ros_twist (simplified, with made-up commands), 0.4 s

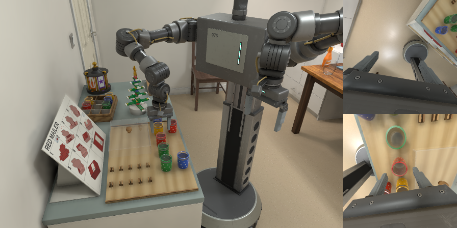R 450 -107 115, 0 -1 -100, 89 -46 1, 68. L 408 353 358, 0 0 -100, -19 -98 0, 110. Base. Camera 1099 646 801, -59 -62 -52, -72 70 -1

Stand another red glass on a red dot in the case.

right_twist: {linear: {x: -0.001, y: 0.003, z: -0.009}, angular: {x: 0.00, y: 0.01, z: 0.01}}
right_gripper: {position: 0.068}
left_twist: {linear: {x: 0.000, y: 0.000, z: 0.000}, angular: {x: 0.00, y: 0.00, z: 0.00}}
left_gripper: {position: 0.110}
cmd_vel: {linear: {x: 0.000, y: 0.000}, angular: {z: 0.000}}
